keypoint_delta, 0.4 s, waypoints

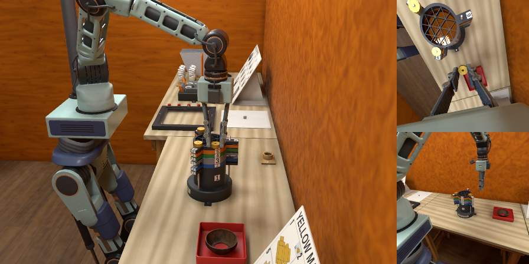R 46 466 1039, 0 100 -1, 99 0 -16, 24. Base. Camera 718, 0 39 92, 100 1 0

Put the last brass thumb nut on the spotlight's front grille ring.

R528469565513500477486500525
